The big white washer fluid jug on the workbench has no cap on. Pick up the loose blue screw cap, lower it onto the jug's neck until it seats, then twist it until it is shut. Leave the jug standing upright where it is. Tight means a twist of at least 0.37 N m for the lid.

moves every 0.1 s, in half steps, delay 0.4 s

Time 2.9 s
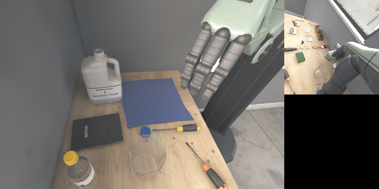C546 R542547313500600500440500420115t519487648i527625649m505626650r484626645e597559370

hold
Rm500498500
Ri497500500m500477498r500488501
Ri495500500m501448482r500451492
Ri493500499m502435455r502430465
Rm502453450r503440438
Rm502479464r504472444
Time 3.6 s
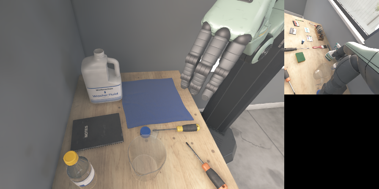C546 R542547313500600500440500420115t519487648i527625649m505624650r484626645e597559370

Rm501495485r501494469
Rm501498492
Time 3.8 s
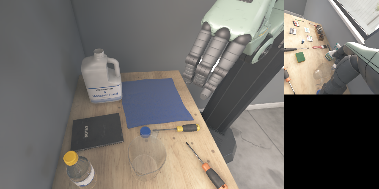C546 R542547313500600500440500420099t519487648i524624649m506586640r483593643e597559370

Ri500501500m500500494
R500514504497504499500t500503501i500497500
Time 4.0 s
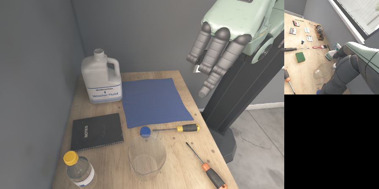C546 R542547313500600500440500420082t519487647i520621650m507555603r487550598e597559370

R498536510493510499500t500507501i500494500
R497556515487516497500t500510501i500491500
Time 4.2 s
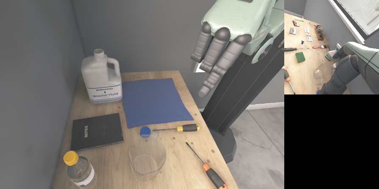C546 R542547313500600500440500420081t520487647i520621650m508552595r487549581e597559370

R495570521485524497500t500511500i500490500
R492574524482528496500t500510500i500495500
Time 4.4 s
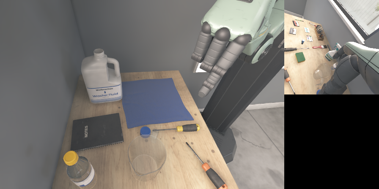C546 R542548313500600500439500420081t520487647i520621650m508552591r486548580e597559370

R490572525480530497500t500504500i500495500
R489566526480530497500t500505500
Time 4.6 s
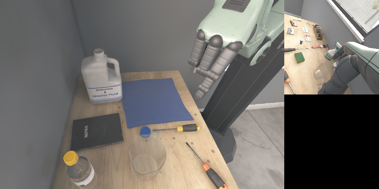C546 R541553314501600496436497424073t520492649i520616650m508553590r486548580e599562372

R487564527479530495500t500504500i500496500r500500499
R485560528479530495500t500515500i500487500m500500497r500500497
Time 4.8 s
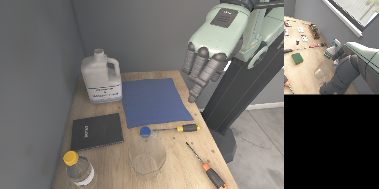C546 R541561316502599490428494431063t520499649i520609650m508553590r486548580e603569377

R484558531480530497500t500501500i499500500m501500500r500500499
R484554531480532497500m500500501r500500501
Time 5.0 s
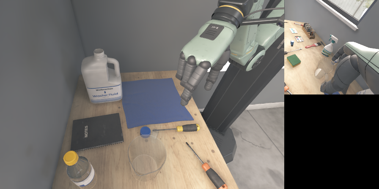C546 R539568319502598482421490440059t520502649i520607650m508553590r486548580e609576382

R484552531482532496500
R485552532482530496500t500498500r500500501
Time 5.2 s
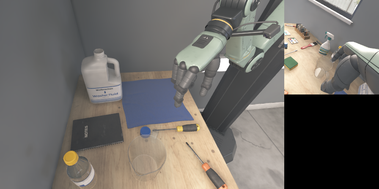C546 R538575322501597474414488451054t520505649i520605650m508553590r486548580e614581387

R484552535480530497500
R482552536480530497500
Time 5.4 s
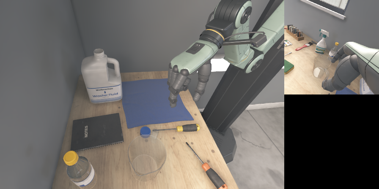C546 R536581325499594467409486462048t520510649i520601650m508552589r486548578e619585392

R482550539480530497500
R482550540480532497500
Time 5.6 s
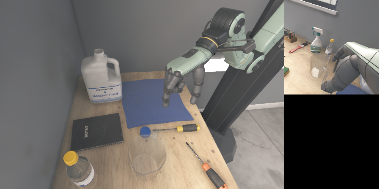C546 R534587328497592460404485474054t520506649i519606650m508553590r486548580e624588396

R482550540480532497500
R482550540480530497500
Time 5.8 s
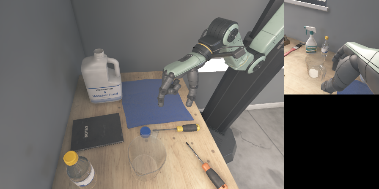C546 R532593332493588454402486487054t520506649i519606650m508553590r486548580e629591399

R482552540480530497500
R483554542482532496500
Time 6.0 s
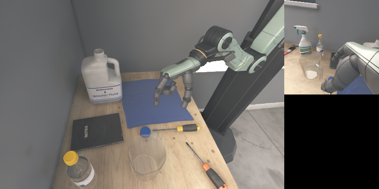C546 R529598336489585448401487499054t520506649i519606650m508553590r486548580e634593403

R484552540482532496500
R485550537482528496500
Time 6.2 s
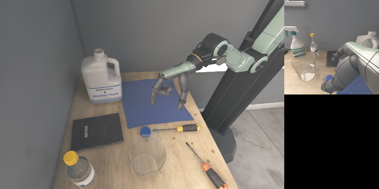C546 R527603340484581443401489512054t520506649i519606650m508553590r486548580e638594405

R485550532483526497500
R485544519488520499500
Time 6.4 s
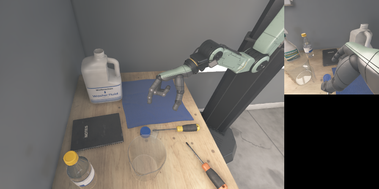C546 R525609344479576439403492524054t520506649i519606650m508553590r486548580e642596408

R489538501
R495526494500502500500
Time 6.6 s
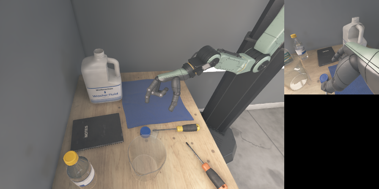C546 R523615349473573437407496536054t520506649i519606650m508553590r486548580e645596409

hold
hold
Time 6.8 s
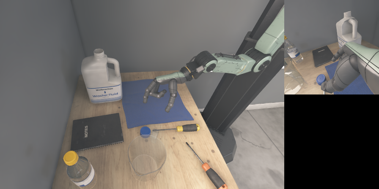C546 R521620352468569435410499544054t520506649i519606650m508553590r486548580e647597410

hold
hold
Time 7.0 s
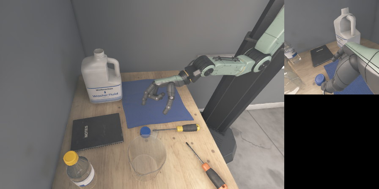C546 R520624352467568435411500546054t520506649i519606650m508553590r486548580e647597410

R495510491t499502500i500498500
R490522480t499505500i500496500
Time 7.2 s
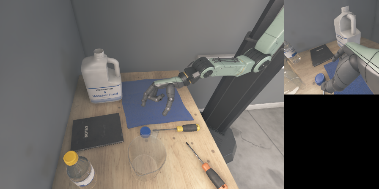C546 R520624351466568435411500546054t520506649i519606650m508553590r486548580e647597410

R486532473t500505500
R485538472t500504500i500495500
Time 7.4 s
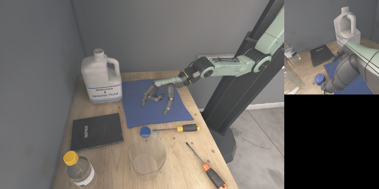C546 R520624351466568435411500546054t520506649i519606650m508553590r486548580e647597410

R485542470t500504500i500495500
R483542466t500504500i500495500
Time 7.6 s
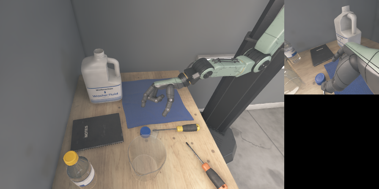C546 R519626350466568435411500546053t519507649i519605650m508553590r486548580e646596410

R484542468t500504500i500495500
R485540472t500504500i500495500
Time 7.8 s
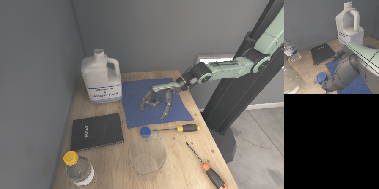C546 R518630347466568435411500546048t519511649i519602650m508553590r486548580e644596409

R488534477t500504500i500495500
R490526480t500504500i500495500
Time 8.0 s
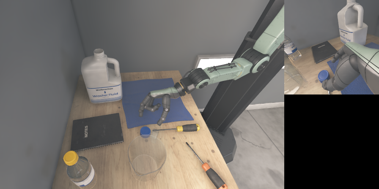C546 R516634344466568435411500546044t519513649i519599650m508553590r486548580e642595407

R494518488t500504500i500495500
R496512493t500504500i500495500
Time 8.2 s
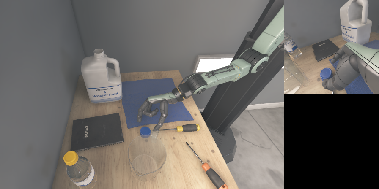C546 R514639340466568435411500546040t519515649i519596650m508553590r486548580e639594405

R498508496t500504500i500495500
Rt500504500i500494500
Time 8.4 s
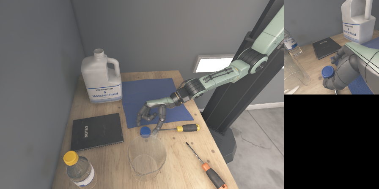C546 R513643337466568435411500546036t519517649i519593650m508553590r486548580e636594403

Rt500504500i500494500
Rt500505500i500498500
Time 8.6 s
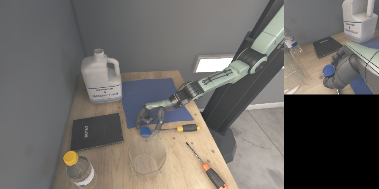C546 R512644336466568435411500546034t519519649i519591650m508552590r486548580e634593402

Rt501508499i501492499m500500499r500500499
Rt501516497i502484496m500499496r500500496
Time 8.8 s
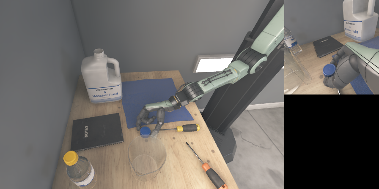C546 R512645336466568435411500546029t519522649i520587650m508552590r486548580e634593401

Rt502522495i504476494
Rt502522495m500500496r500500496
Rm500500496r500500497
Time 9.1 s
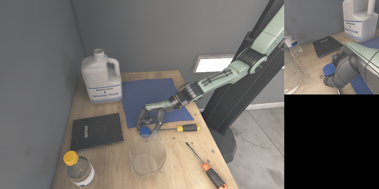C546 R512645336466568435411500546027t519523649i519586650m508552590r486548580e634593401

Rm500500496r500500497
R502496499m500500496r500501497
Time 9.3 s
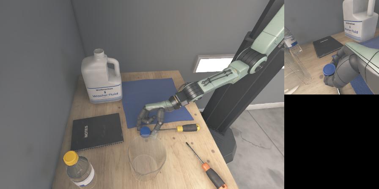C546 R512645336466568435411500546025t519525649i520585650m508552587r486548577e634593401

R505476502m500500496r500501497
R508454507
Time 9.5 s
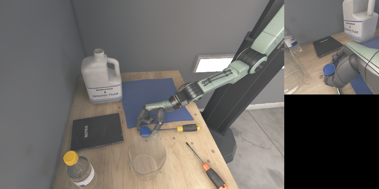C546 R512645336466568435411500546024t519525649i521585650m508552585r486548575e634593401

R508432516m500500496r500501497
R505414522500498500500
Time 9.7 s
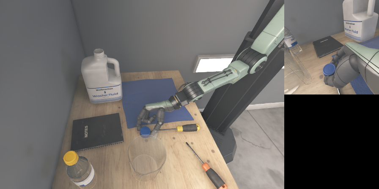C546 R512645336466568435411500546024t519525649i521585650m508552582r486549573e634593401

R497404529500494500500
R489404535500492500500m500502499r500501498
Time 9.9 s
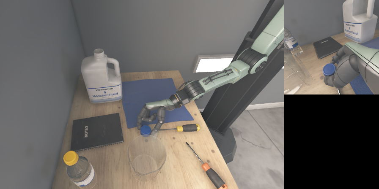C546 R512642336466568435411500546024t519525649i521585650m508552580r486549571e635593402

R480406540500490500500
R474406542499490498500
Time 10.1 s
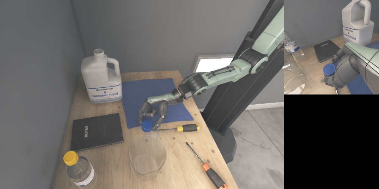C546 R513636338466568435411500546024t519525649i521585650m508552579r486550571e637594403

R468408548499490498500
R463412550500488500500
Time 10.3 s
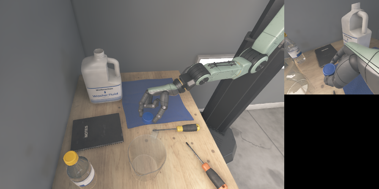C546 R513623342468568435410500544024t519525649i521585650m508552577r486550569e638594405

R457418551500488500500
R453424553500488500500
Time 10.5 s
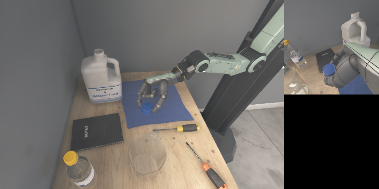C546 R511612346470568433409500541025t519525649i521585650m508554576r486551568e636594406

R448428556500486500500
R442432559500486500500
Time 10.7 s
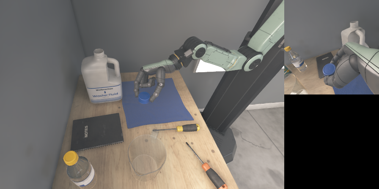C546 R508605350472568432408500538025t519525649i521585650m508554576r486551568e632593406

R436438560500486500500
R433444561500486500500
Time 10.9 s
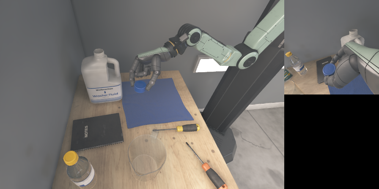C546 R503593357476568431406500533025t519525649i521585650m508554576r486551568e625591407

R426454562500486500500
R424462562500486500500
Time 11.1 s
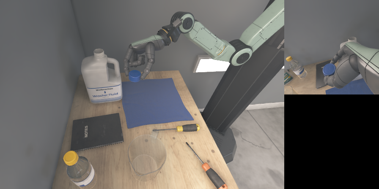C546 R497586363480568430404500528025t519525649i521585650m508554576r486551568e618587409

R425474556501486502500
R430484552501488502500
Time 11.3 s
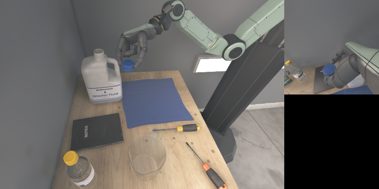C546 R490579370484568429402500522025t519525649i521585650m508554576r486551568e609583412

R437494544500490500500
R444502535500492500500
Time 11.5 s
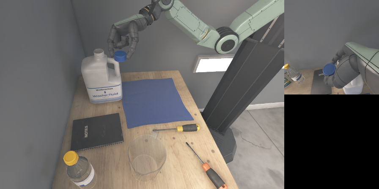C546 R482574377489568428401501516025t519525649i521585650m508554576r486551568e599576416

R450508530501494502500
R458514524501496502500
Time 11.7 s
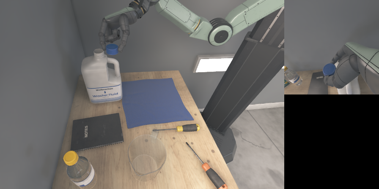C546 R474572383493568427401500510025t519525649i521585650m508554576r486551568e591568420

R469520518501498502500
R482518509
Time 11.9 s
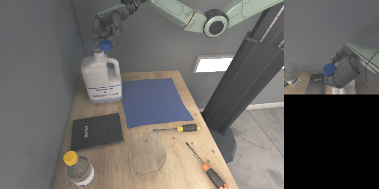C546 R467571388496568427400501506025t519525649i521585650m508554576r486551567e584561423

R492510502
hold
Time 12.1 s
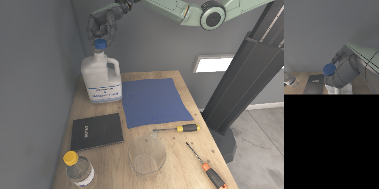C546 R462572391498568426400500503025t519525649i521585650m508554576r486551567e578554426

hold
R502500499
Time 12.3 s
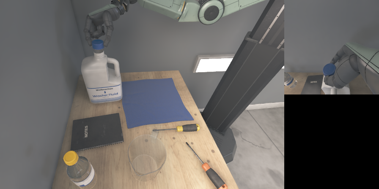C546 R459574393499568426400500502025t519525649i521585650m508554576r486551567e575548427

hold
hold
